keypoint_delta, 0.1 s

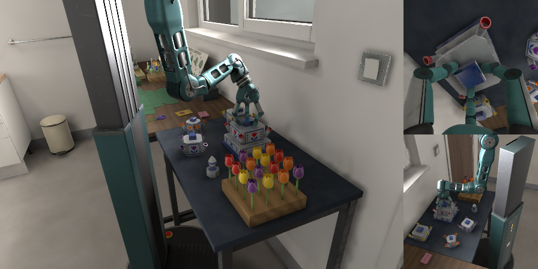R 160 477 1019, 0 100 0, -78 0 62, 55, tips 0 -37 152, 27 16 152, -33 19 152. Base. Camera 608, -3 46 89, 100 7 0

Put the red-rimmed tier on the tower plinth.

R500489500504501496497501502t500500500i503502500m499500500 B500500500
